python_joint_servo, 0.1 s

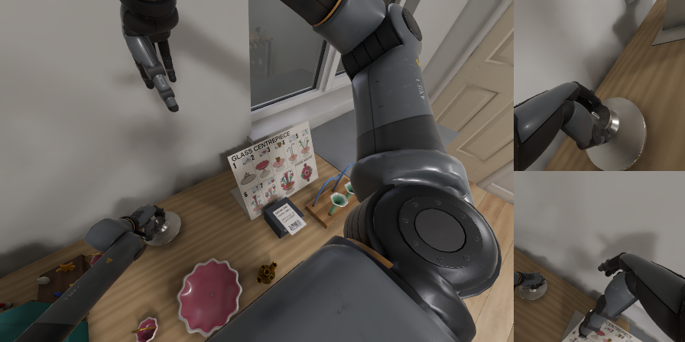R joints 98 68 -51 104 -96 98 -123, 491 -83 570, 0 0 -100, 100 0 0, 96, tips 17 -13 122, 29 106 123, 6 107 125, -18 107 121. L joints 27 43 -55 98 27 -42 32, 584 102 71, 6 -4 -100, -86 51 -8, 35, tips 16 -21 123, 26 -74 124, 6 -71 125, -13 -41 57. Torso joints 743. Base. Head -34 48. Camera 118 -44 716, 55 -37 -74, -56 -83 0
right.servo_j([1.703, 1.179, -0.883, 1.816, -1.673, 1.719, -2.142])
right.gripper.move(0.096)
right.move_thumb(0.017, -0.013, 0.122)
right.move_index(0.029, 0.106, 0.123)
right.move_middle(0.006, 0.107, 0.125)
right.move_ring(-0.018, 0.107, 0.121)
left.servo_j([0.478, 0.758, -0.965, 1.715, 0.463, -0.734, 0.565])
left.gripper.move(0.035)
left.move_thumb(0.016, -0.021, 0.123)
left.move_index(0.026, -0.074, 0.124)
left.move_middle(0.006, -0.071, 0.125)
left.move_ring(-0.013, -0.041, 0.057)
torso.move(0.743)
base.move(0.000, 0.000, 0.000)
head.move(-0.592, 0.838)

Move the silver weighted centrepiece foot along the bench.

right.servo_j([1.702, 1.185, -0.880, 1.825, -1.670, 1.720, -2.138])
left.servo_j([0.492, 0.815, -0.976, 1.820, 0.531, -0.755, 0.514])
left.gripper.move(0.020)
left.move_thumb(0.021, -0.055, 0.112)
left.move_index(0.024, -0.054, 0.120)
left.move_middle(0.006, -0.052, 0.117)
